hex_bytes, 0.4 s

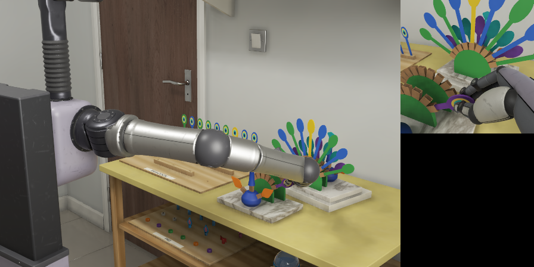R 254 561 1452, -46 66 60, 75 -7 65, 0, tips 13 36 104, 19 45 105, 6 44 105, -8 36 47. Base. Camera 660, 0 27 96, 100 1 0

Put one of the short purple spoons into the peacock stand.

80B8027F3800800800F5A7BF61791B82493E89080D912896800800800800800800
